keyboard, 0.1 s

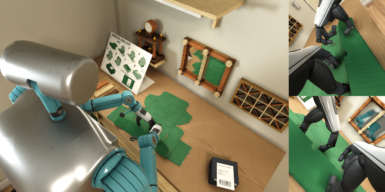R 67 966 597, 9 98 18, 46 -21 87, 29, tips 15 17 106, 16 77 108, 6 44 74. L 5 983 683, 1 100 1, -94 0 33, 55, tips 15 -11 125, 20 -81 125, 4 -80 125. Base. Camera 1000, 0 73 69, 100 0 0

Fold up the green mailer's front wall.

R> r9 s1 q1 L> x2
